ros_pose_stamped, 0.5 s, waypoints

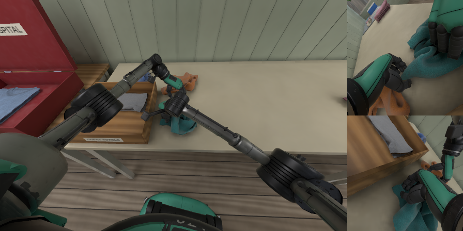R 472 139 17, 1 1 -100, 82 58 1, 8, tips 15 37 123, 21 59 125, 4 61 125, -12 58 122, -27 60 109. L 637 123 14, 1 0 -100, 0 100 0, 32, tips 15 -25 123, 21 -72 125, 4 -72 125, -13 -72 122, -28 -73 109. Base. Head 12 42. Camera 146 17 465, 62 16 -77, 21 -98 -3
right_pose: {position: {x: 0.4718, y: 0.1395, z: 0.0168}, orientation: {x: 0.459, y: 0.888, z: 0.005, w: 0.003}}
right_gripper: {position: 0.0081}
right_thumb: {thumb_x: 0.0153, thumb_y: 0.0372, thumb_z: 0.1231}
right_index: {index_x: 0.0208, index_y: 0.0595, index_z: 0.1252}
right_middle: {middle_x: 0.0039, middle_y: 0.0611, middle_z: 0.1246}
right_ring: {ring_x: -0.0123, ring_y: 0.0579, ring_z: 0.1219}
right_little: {little_x: -0.0274, little_y: 0.0600, little_z: 0.1092}
left_pose: {position: {x: 0.6368, y: 0.1228, z: 0.0144}, orientation: {x: -0.002, y: 1.000, z: -0.002, w: 0.005}}
left_gripper: {position: 0.0319}
left_thumb: {thumb_x: 0.0152, thumb_y: -0.0248, thumb_z: 0.1232}
left_index: {index_x: 0.0209, index_y: -0.0716, index_z: 0.1251}
left_middle: {middle_x: 0.0039, middle_y: -0.0718, middle_z: 0.1246}
left_ring: {ring_x: -0.0126, ring_y: -0.0716, ring_z: 0.1218}
left_little: {little_x: -0.0277, little_y: -0.0735, little_z: 0.1090}
base: {forward: 0.0000, left: 0.0000, turn_left: 0.000}
head: {pan: 0.210, tilt: 0.734}

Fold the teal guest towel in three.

right_pose: {position: {x: 0.4717, y: 0.1393, z: 0.0142}, orientation: {x: 0.459, y: 0.888, z: 0.003, w: 0.002}}
right_gripper: {position: 0.0000}
right_thumb: {thumb_x: 0.0195, thumb_y: 0.0702, thumb_z: 0.1062}
right_index: {index_x: 0.0199, index_y: 0.0406, index_z: 0.1170}
right_middle: {middle_x: 0.0049, middle_y: 0.0517, middle_z: 0.1207}
right_ring: {ring_x: -0.0126, ring_y: 0.0552, ring_z: 0.1219}
right_little: {little_x: -0.0274, little_y: 0.0578, little_z: 0.1092}
left_pose: {position: {x: 0.6371, y: 0.1235, z: 0.0133}, orientation: {x: -0.002, y: 1.000, z: -0.002, w: 0.005}}
left_gripper: {position: 0.0000}
left_thumb: {thumb_x: 0.0177, thumb_y: -0.0551, thumb_z: 0.1143}
left_index: {index_x: 0.0208, index_y: -0.0522, index_z: 0.1203}
left_middle: {middle_x: 0.0038, middle_y: -0.0579, middle_z: 0.1226}
left_ring: {ring_x: -0.0126, ring_y: -0.0611, ring_z: 0.1219}
left_little: {little_x: -0.0278, little_y: -0.0634, little_z: 0.1091}
base: {forward: 0.0000, left: -0.0002, turn_left: 0.000}
head: {pan: 0.209, tilt: 0.732}
